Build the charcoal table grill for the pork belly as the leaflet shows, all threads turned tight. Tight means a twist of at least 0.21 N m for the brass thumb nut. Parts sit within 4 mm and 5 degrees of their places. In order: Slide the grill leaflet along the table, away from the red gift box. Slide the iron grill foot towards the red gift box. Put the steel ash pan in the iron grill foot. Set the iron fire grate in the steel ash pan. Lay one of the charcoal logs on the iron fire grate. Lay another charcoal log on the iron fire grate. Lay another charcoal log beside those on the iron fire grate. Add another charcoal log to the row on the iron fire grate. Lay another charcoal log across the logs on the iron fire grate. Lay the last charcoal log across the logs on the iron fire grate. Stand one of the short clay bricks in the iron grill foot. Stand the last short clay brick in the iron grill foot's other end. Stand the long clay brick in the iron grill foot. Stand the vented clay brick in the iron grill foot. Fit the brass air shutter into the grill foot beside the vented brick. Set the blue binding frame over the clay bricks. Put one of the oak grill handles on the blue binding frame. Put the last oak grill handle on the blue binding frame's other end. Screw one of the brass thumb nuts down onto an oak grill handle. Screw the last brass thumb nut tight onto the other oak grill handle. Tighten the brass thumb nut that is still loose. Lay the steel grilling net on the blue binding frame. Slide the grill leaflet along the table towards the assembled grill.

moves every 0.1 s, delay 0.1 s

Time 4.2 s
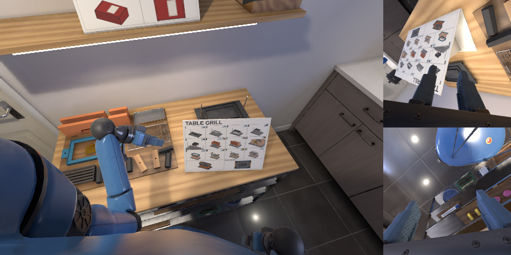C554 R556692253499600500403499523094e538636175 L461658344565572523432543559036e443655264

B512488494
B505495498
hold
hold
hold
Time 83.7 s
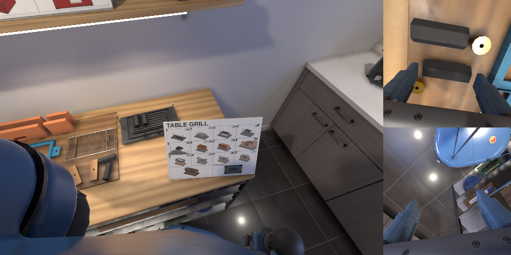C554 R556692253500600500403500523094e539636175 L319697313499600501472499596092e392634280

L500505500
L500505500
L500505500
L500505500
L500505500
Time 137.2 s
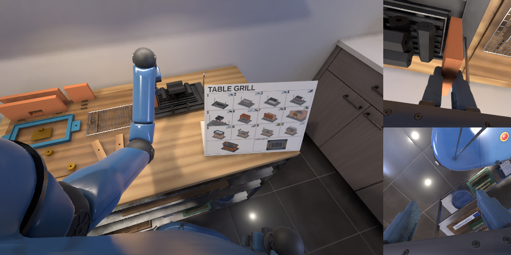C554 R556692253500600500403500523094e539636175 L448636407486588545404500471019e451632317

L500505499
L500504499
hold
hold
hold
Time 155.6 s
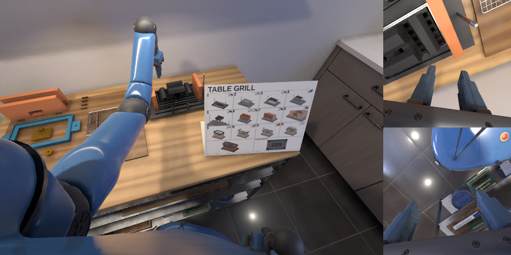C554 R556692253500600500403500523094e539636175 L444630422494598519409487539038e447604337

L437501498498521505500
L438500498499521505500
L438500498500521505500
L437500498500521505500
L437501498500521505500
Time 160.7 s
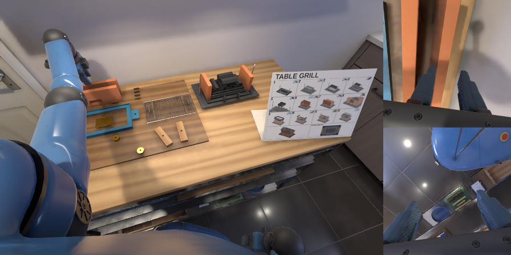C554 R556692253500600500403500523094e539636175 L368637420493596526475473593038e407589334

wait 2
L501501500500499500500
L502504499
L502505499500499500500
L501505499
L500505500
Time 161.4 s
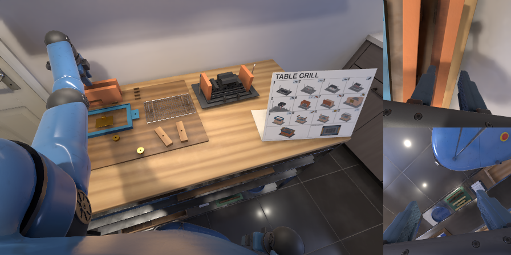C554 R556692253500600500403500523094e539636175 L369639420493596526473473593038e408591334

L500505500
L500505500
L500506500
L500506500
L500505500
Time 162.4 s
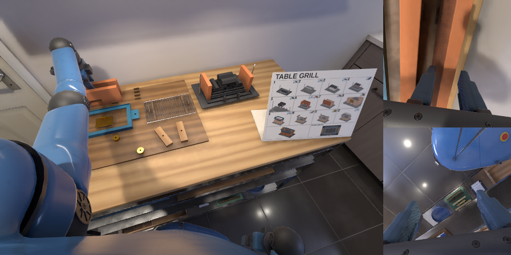C554 R556692253500600500403500523094e539636175 L369645420493596525473474593038e408592333

hold
hold
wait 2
L501500500
hold
L501500500
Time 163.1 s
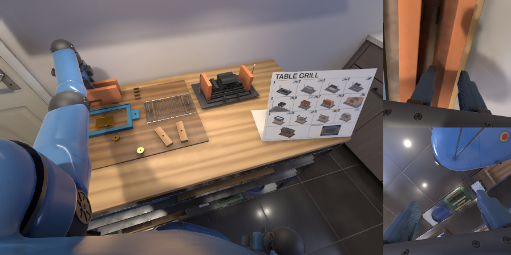C554 R556692253500600500403500523094e539636175 L369646420493596526473473593038e408593333

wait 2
L501499498499500500491
L501499495498500499500
L501499493497499499500
L501499492497499499500
L502500493497500499500
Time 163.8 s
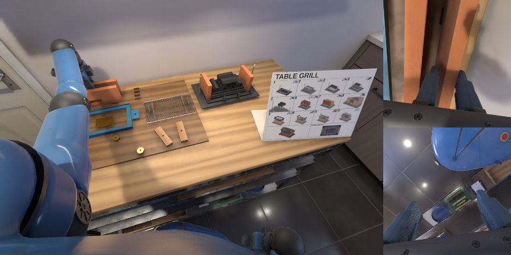C554 R556692253500600500403500523094e539636175 L369646418493597522472477593030e408594333

L501500494497500499500
hold
hold
L500499500500500500481
hold
hold
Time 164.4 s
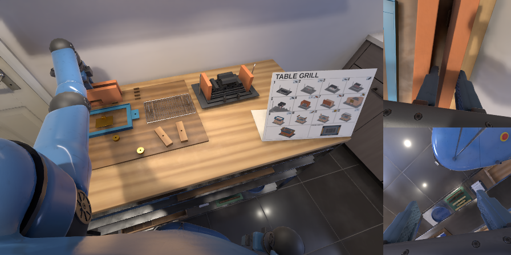C554 R556692253500600500403500523094e539636175 L370646416494598519472480594029e408593333

hold
hold
hold
L500491500
L500480500
L500468500
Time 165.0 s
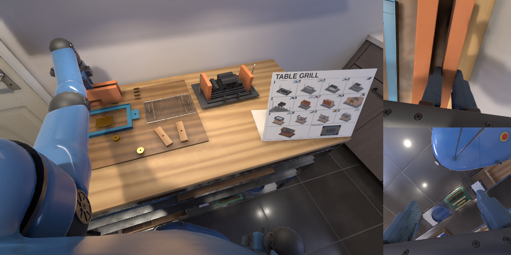C554 R556692253500600500403500523094e539636175 L370644416495598519472481594020e408592333

L501461499
L501465499
L500474500
L500486500
hold
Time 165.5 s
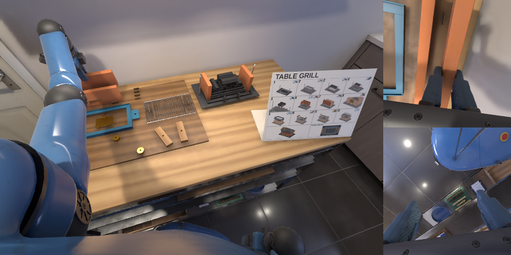C554 R556692253500600500403500523094e539636175 L370628416495598519472480594020e407587335

hold
hold
B501499500
B503495500
L501498499 B507487500
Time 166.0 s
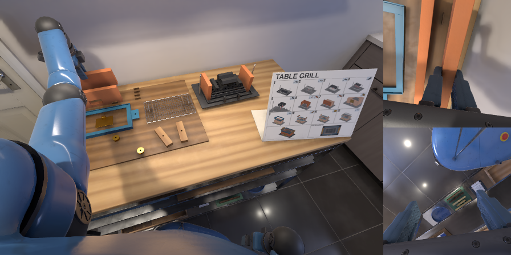C554 R557692253500600500403500523094e540636175 L370628416495598519472480594020e408587335

B513477500
B518468500
B522461499
B526454499
B529449500
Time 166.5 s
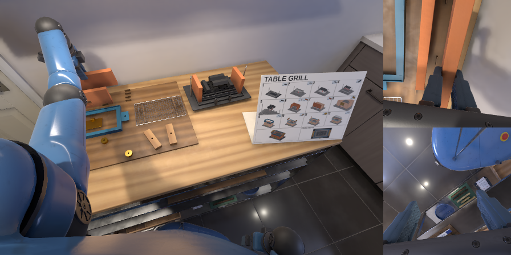C554 R557692253500600500403500523094e542636176 L370628416495598519472480594020e411588335

B531446501
B531444500
B532443499
B532443499
B531445500
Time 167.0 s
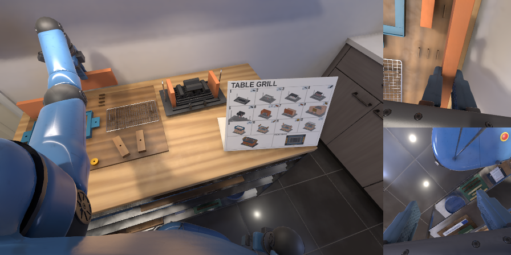C554 R556692253500600500403500523094e542636176 L370628416495598519472480594020e411588335

B529449500
B526454500
B523460500
B518467500
B514476500
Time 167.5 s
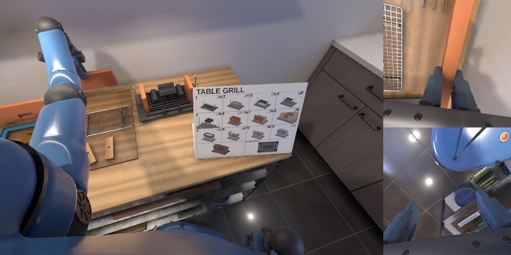C554 R556692253500600500403500523094e540636175 L370628416494598519472480594020e409588334

B509485500
hold
hold
hold
hold
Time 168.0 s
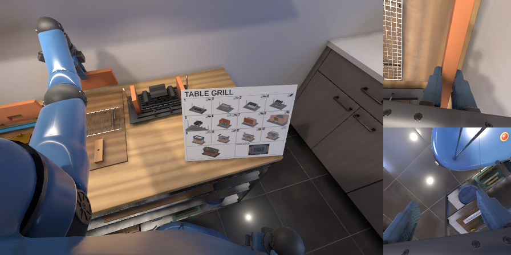C554 R556692253500600500403500523094e539636175 L370628416494598519472480594020e407588334

hold
hold
hold
hold
hold
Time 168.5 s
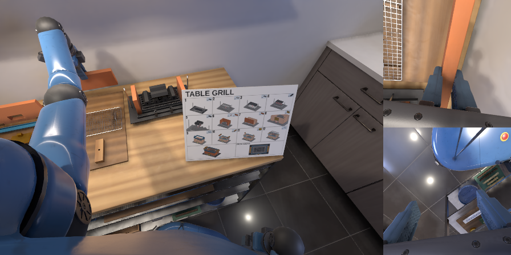C554 R556692253500600500403500523094e538636175 L370628416494598519472480594020e407588334

hold
B500499500
B505493500
B512481499
B518470499
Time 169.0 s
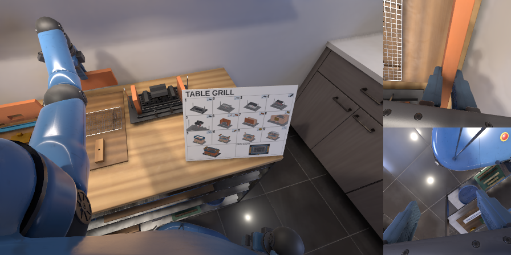C554 R557691254500600500403500523094e542637176 L370628416495598519472480594020e411588336

B519468499
B514477500
hold
hold
hold
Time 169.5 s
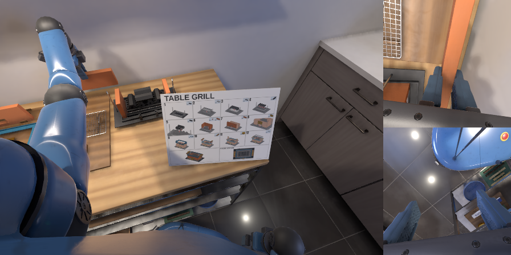C554 R554692253499600500403499523094e535636174 L369627416493598519473480594020e404588333

hold
hold
hold
hold
hold
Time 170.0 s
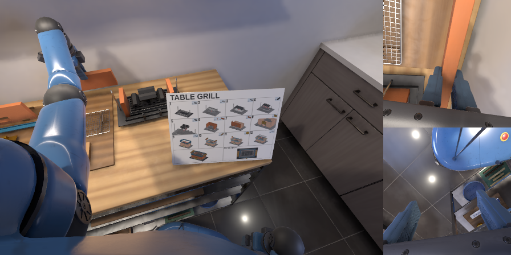C554 R556692253500600500403500523094e538636175 L370628416494598519472480594020e407588334

hold
hold
L512498500499500500500
L528498502498500500500
L543499504497500499500
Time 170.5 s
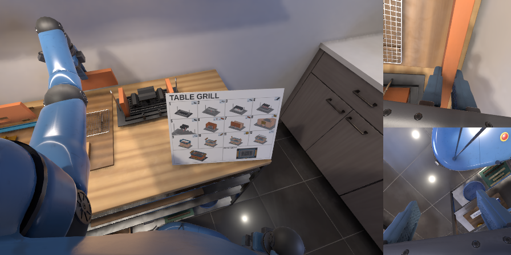C554 R557692253500600500403500523094e540636175 L374628416495598518472481594020e411590335

L552500503496500499500
L557500503496500499500
L558501504495499498500
L558500504495499498500
L558501504495500498500
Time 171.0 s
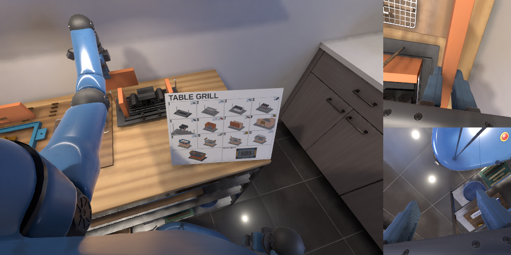C554 R556692253500600500403500523094e539636175 L402630418497600510471490595020e426594339

L558502504496500498500
L555503503496500499500
L545506503496500499500
L534508502497500499500
L519510501
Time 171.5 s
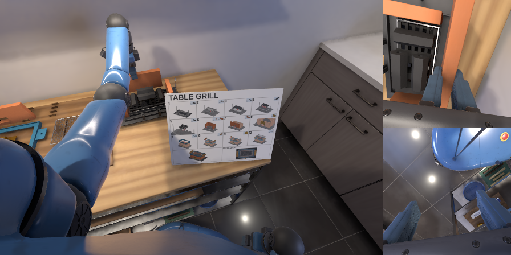C554 R556692253500600500403500523094e539636175 L430633420499600501470499595020e439591342

L508511500499500499500
L502506499
L500500499
hold
hold
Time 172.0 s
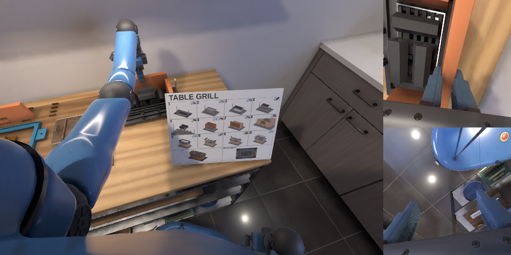C554 R556692253500600500403500523094e539636175 L434637421500600500470500595020e440592342

hold
hold
L502500498
L505503497501500501500
L505504497
L503502498
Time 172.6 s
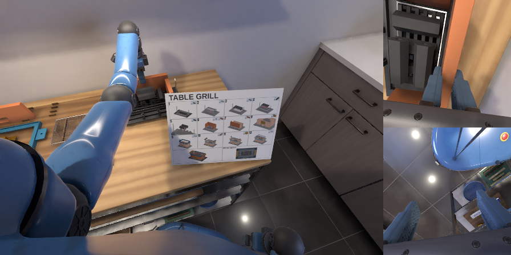C554 R556692253500600500403500523094e539636175 L436639420499600501470499595020e441595341

L501500499
hold
hold
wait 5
L501498499
hold
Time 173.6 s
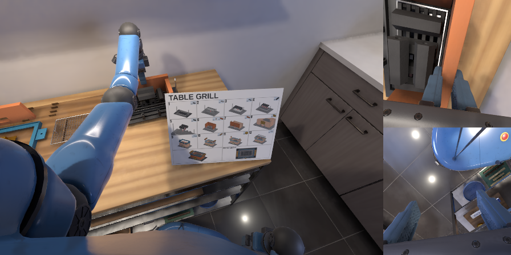C554 R556692253500600500403500523094e539636175 L436639420500600501470499595020e441595341

L500500499
L500502499
L500503499
L500503499
L500503499
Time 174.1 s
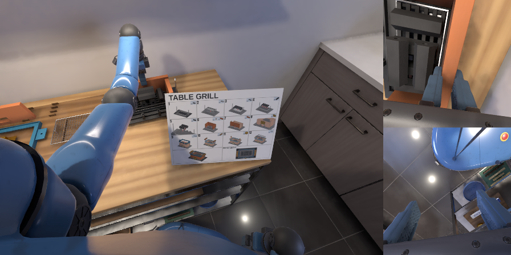C554 R556692253500600500403500523094e539636175 L436641420500600501470499595020e441596341

L500503500
L500503500
L500501499
hold
hold
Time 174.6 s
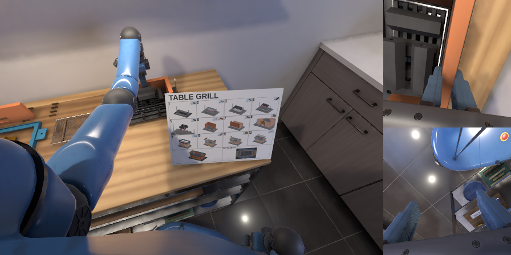C554 R556692253500600500403500523094e539636175 L436643420500600501470499595020e441597340

L500501499499500500510
L500501499499500500508
hold
hold
hold
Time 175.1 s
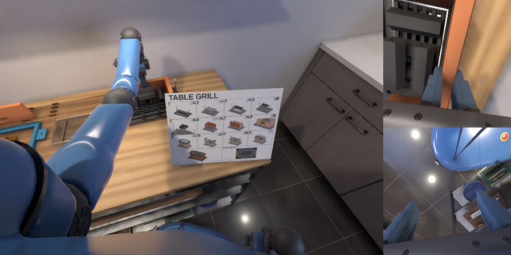C554 R556692253500600500403500523094e539636175 L436643420500600500470499595026e441597341

hold
L500497500
L500488500
L500479500
L498475500501496499500
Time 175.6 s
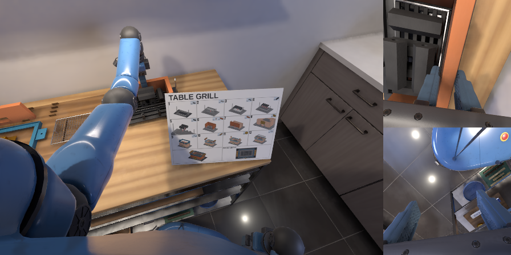C554 R556692253500600500403500523094e539636175 L436640420500600500470500595028e441595341

L494477498501490498500
L485484497501480497500
L476491495502471496510
L470495494503465495500
L467497494504462495500
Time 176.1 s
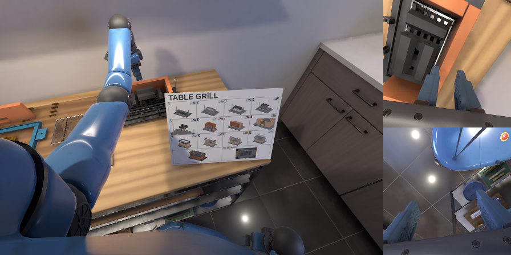C554 R556692253500600500403500523094e539636175 L428631418504600504439499579028e434598340

L466497494504461496500
L466498493505461497500
L466499494505462498500
L466500494505462499500
L465500494506462500500
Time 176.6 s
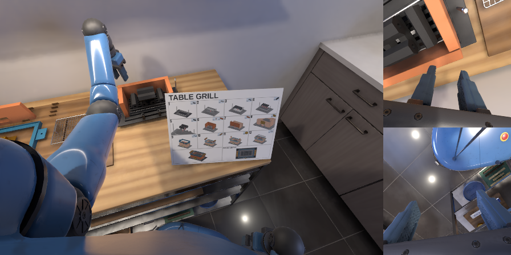C554 R556692253500600500403500523094e539636175 L409630415503599517401500517038e425606334

L465500494506463501500
L465499494505463501500
L465500493505463502500
L466500493505464503500
L466500492504465504500
